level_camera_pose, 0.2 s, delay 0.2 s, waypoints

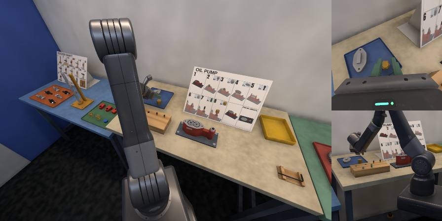R -53 527 691, 60 64 47, 62 0 -79, 27. Camera 1477, 0 70 72, 100 0 0
R487632423560564547562500421027

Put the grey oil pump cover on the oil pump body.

R475635440560564548563500422027
